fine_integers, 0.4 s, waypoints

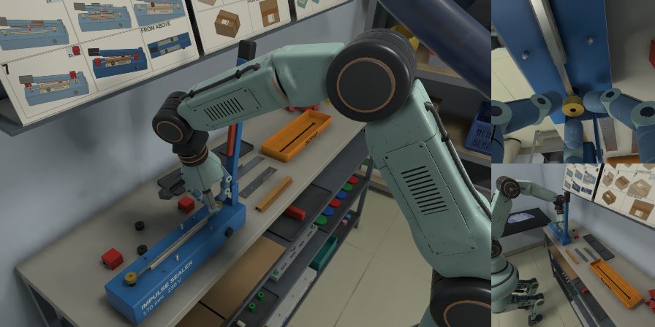R 476 6 937, -7 -29 -95, 72 -68 15, 22, tips 0 -19 146, 17 10 146, -16 10 146. Base. Camera 51 498 1489, 47 -68 -57, -82 -58 1
47622,643,93696,26626,11194,-2616,2217,0,-1921,14597,1653,967,14615,-1600,1003,14629,0,0,0

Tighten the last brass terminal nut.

47105,600,93778,20189,20077,-1091,2395,0,-2007,14682,1730,982,14654,-1762,996,14668,3,-1,0
